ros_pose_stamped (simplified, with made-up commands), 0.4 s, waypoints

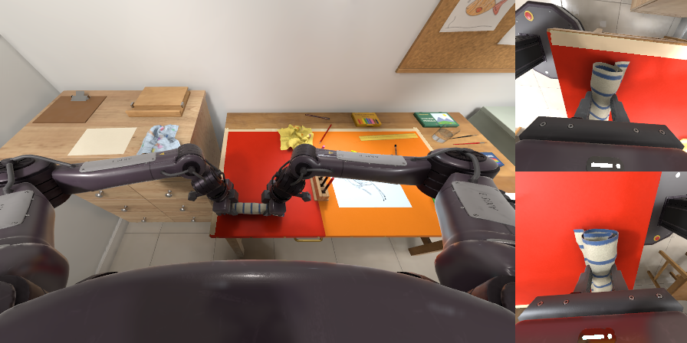R 371 -33 796, 0 28 -96, -100 -1 0, 31. L 374 87 796, 0 -27 -96, 100 1 0, 32. Base. Head 0 56. Camera 127 0 1410, 56 0 -83, 0 -100 0
right_pose: {position: {x: 0.3711, y: -0.0329, z: 0.7961}, orientation: {x: -0.702, y: 0.698, z: 0.099, w: 0.100}}
right_gripper: {position: 0.0310}
left_pose: {position: {x: 0.3742, y: 0.0865, z: 0.7957}, orientation: {x: 0.698, y: 0.704, z: -0.097, w: 0.095}}
left_gripper: {position: 0.0322}
base: {forward: 0.0000, left: 0.0000, turn_left: 0.000}
head: {pan: 0.000, tilt: 0.977}

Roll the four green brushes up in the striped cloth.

right_pose: {position: {x: 0.3708, y: -0.0331, z: 0.7962}, orientation: {x: -0.703, y: 0.698, z: 0.099, w: 0.099}}
right_gripper: {position: 0.0288}
left_pose: {position: {x: 0.3742, y: 0.0867, z: 0.7958}, orientation: {x: 0.697, y: 0.704, z: -0.096, w: 0.095}}
left_gripper: {position: 0.0299}
head: {pan: -0.003, tilt: 0.977}
